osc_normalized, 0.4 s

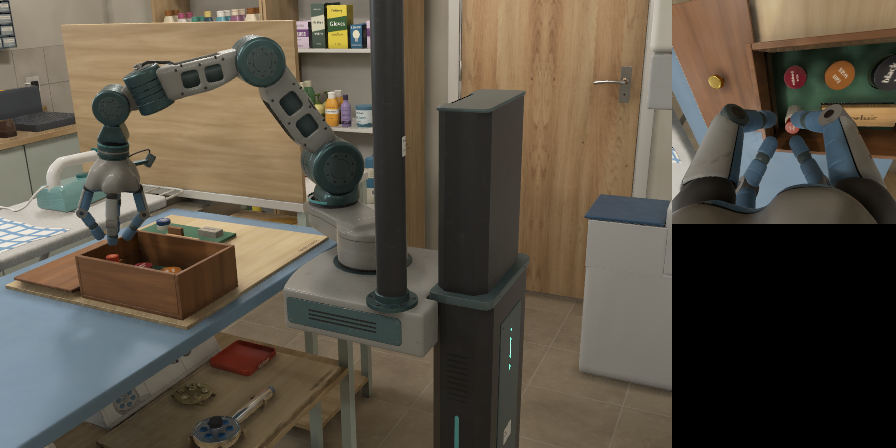R 534 221 135, 15 3 -99, -67 74 -8, 32, tips 0 -27 157, 26 0 157, 0 24 158, -26 0 158. Base. Camera -557 1188 584, 48 -82 -31, -87 -49 -4

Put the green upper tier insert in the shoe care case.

[0.204, -0.537, 0.006, 0.103, 0.058, -0.339, 0.60, 0.000, 0.000, 0.000, 0.000, 0.000, 0.000, 0.000, 0.000, 0.000, 0.000, 0.000, 0.000, 0.000, 0.000, 0.000]
